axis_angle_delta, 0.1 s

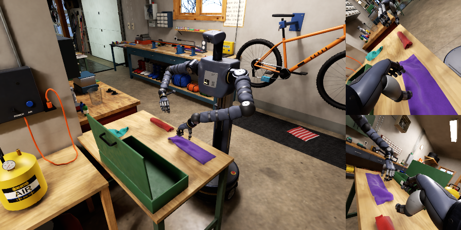R 382 -203 168, 22 58 -78, 57 57 59, 46, tips 15 17 124, 21 77 125, 4 78 126, -13 78 122, -27 80 110. L 467 75 93, 0 -2 -100, 0 100 -2, 57, tips 15 -11 125, 21 -83 126, 4 -83 126, -13 -83 122, -28 -86 109. Base. Camera 1371 953 926, -59 -66 -46, -74 68 -2

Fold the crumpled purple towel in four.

right gripper: 4.6; thumb: 0.0 0.0 0.0; index: 0.0 -0.1 0.0; middle: 0.0 -0.1 0.0; ring: 0.0 0.0 0.0; little: 0.0 0.0 0.0
left position: -0.1 2.8 -0.7; rotation: -1.00 0.08 0.00 0.7; gripper: 6.4; thumb: 0.0 0.3 0.0; index: 0.0 -0.3 0.0; middle: 0.0 -0.3 0.0; ring: 0.0 -0.3 0.0; little: 0.0 -0.3 0.0
base: 0.0 0.0 0.0
